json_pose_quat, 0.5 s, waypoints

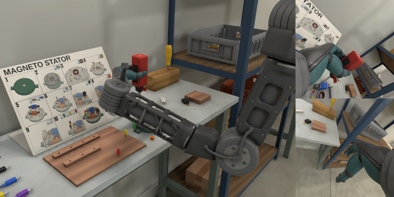R 384 -30 109, 0 0 -100, 100 0 0, 86, tips 15 -4 125, 24 97 125, 6 98 125, -10 40 66. L 436 511 209, 50 -86 -10, -87 -50 -2, 35, tips 16 -21 124, 22 -71 125, 4 -71 125, -12 -71 121. Base. Camera -473 733 529, 88 -25 -41, -27 -96 1
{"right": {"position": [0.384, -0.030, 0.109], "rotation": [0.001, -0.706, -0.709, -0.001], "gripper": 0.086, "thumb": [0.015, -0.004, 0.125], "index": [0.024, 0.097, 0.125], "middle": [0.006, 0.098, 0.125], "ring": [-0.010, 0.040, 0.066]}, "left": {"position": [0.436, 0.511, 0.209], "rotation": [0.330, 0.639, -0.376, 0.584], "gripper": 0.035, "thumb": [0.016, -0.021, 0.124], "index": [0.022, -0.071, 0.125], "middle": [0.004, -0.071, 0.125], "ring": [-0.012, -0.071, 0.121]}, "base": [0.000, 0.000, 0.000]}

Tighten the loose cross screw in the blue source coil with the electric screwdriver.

{"right": {"thumb": [0.015, -0.004, 0.124]}, "left": {"position": [0.435, 0.510, 0.205], "rotation": [0.333, 0.642, -0.374, 0.581], "gripper": 0.020, "thumb": [0.018, -0.066, 0.105], "index": [0.020, -0.045, 0.117], "middle": [0.004, -0.057, 0.120], "ring": [-0.011, -0.065, 0.119]}}
